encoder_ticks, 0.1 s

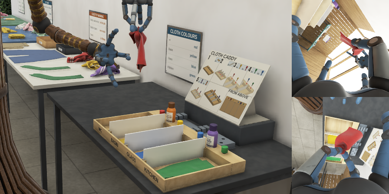R joints -67 85 83 102 -86 -97 -31, 661 -45 1308, 1 0 -100, 100 -7 1, 1, tips 0 -4 175, 140 0 161, 1 16 178, -140 0 161. L joints 101 46 -130 111 -36 27 -22, 560 111 1135, 54 -84 0, 84 54 0, 100, tips 0 60 179, 138 0 162, 0 -59 179, -138 0 161. Torso joints 596. Base. Camera 757 -1816 1521, -2 96 -29, 100 3 3
1291,3015,2994,3210,1069,939,1696,1,0,-4,175,140,0,161,1,16,178,-140,0,161,3196,2566,572,3316,1634,2352,1793,100,0,60,179,138,0,162,0,-59,179,-138,0,161,596,0,0,2048

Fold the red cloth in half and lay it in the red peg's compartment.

1294,3014,2993,3203,1069,938,1791,0,0,3,170,140,0,161,0,7,173,-140,0,161,3188,2563,575,3314,1633,2346,1795,99,0,59,179,140,0,160,0,-59,179,-140,0,160,596,0,0,2048
